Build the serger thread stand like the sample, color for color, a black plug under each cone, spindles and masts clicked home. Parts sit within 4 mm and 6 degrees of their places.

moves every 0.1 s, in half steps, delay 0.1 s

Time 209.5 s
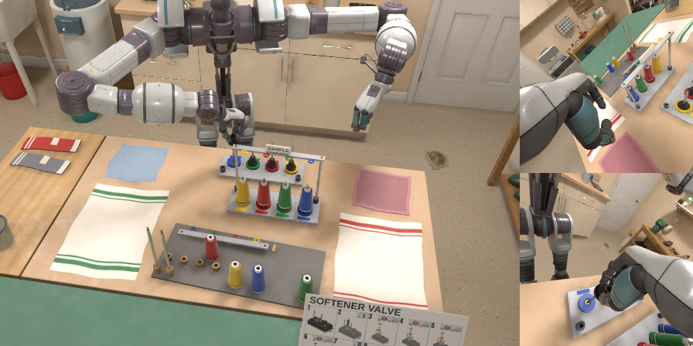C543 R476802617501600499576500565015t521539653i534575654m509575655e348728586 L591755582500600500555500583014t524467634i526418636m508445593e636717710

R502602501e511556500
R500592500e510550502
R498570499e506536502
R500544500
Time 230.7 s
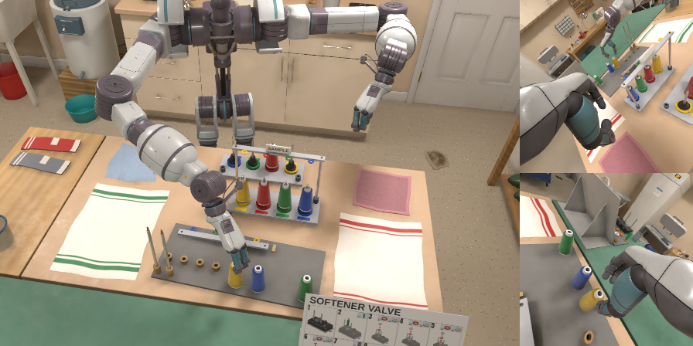C543 R483800474500600499544499410052t521522653i533594654m509594654e385719570 L591755582500600500555500583014t524467634i526418636m508445593e636717710

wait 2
R500514500
R500530500502498501500
R500552500
R500562500
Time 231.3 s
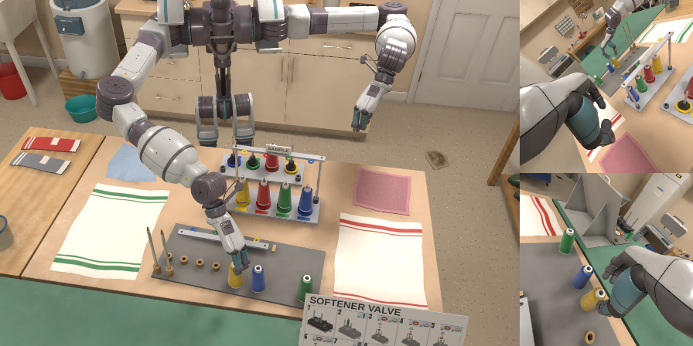C543 R483804474500600500545500411052t521522653i533594654m509594654e386723570 L591755582500600500555500583014t524467634i526418636m508445593e636717710

R500554500e509524499
R500534500
R500512500
hold
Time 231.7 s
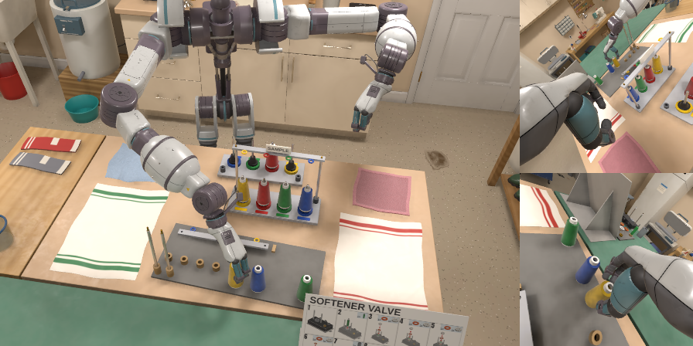C543 R483814474500600500545500411052t521522653i533594654m509594654e388726570 L591755581500600500555500583014t524467634i526418636m508445593e636717710

hold
hold
hold
hold
hold
